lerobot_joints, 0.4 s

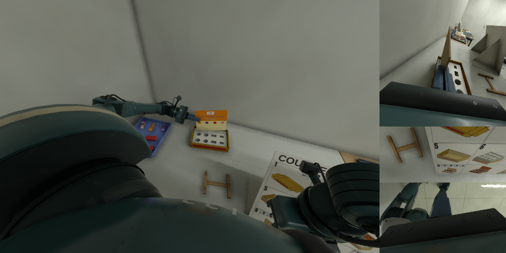R joints 97 29 -98 135 -88 83 -107, 269 -68 199, -1 0 -100, 54 -84 0, 0. L joints 47 64 -75 58 -2 63 -114, 525 379 112, 51 -83 -22, -84 -53 8, 2. Torso joints 437. Base. Head 42 44. Camera 91 55 569, 54 48 -69, 67 -74 0
{"right_j1.pos": 97.1, "right_j2.pos": 28.5, "right_j3.pos": -97.5, "right_j4.pos": 134.5, "right_j5.pos": -88.0, "right_j6.pos": 82.8, "right_j7.pos": -107.0, "right_grip.pos": 0, "left_j1.pos": 46.6, "left_j2.pos": 63.9, "left_j3.pos": -75.0, "left_j4.pos": 58.3, "left_j5.pos": -2.0, "left_j6.pos": 63.1, "left_j7.pos": -113.5, "left_grip.pos": 2, "t1.pos": 437.2, "forward.pos": 0.0, "left.pos": 0.0, "turn_left.pos": 0.0, "pan.pos": 41.9, "tilt.pos": 43.6}

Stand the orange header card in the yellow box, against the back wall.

{"right_j1.pos": 97.1, "right_j2.pos": 28.5, "right_j3.pos": -97.5, "right_j4.pos": 134.4, "right_j5.pos": -88.0, "right_j6.pos": 82.8, "right_j7.pos": -107.1, "right_grip.pos": 0, "left_j1.pos": 47.2, "left_j2.pos": 61.7, "left_j3.pos": -75.0, "left_j4.pos": 54.2, "left_j5.pos": -2.6, "left_j6.pos": 65.0, "left_j7.pos": -113.3, "left_grip.pos": 0, "t1.pos": 437.0, "forward.pos": 0.0, "left.pos": 0.0, "turn_left.pos": 0.0, "pan.pos": 41.8, "tilt.pos": 43.6}
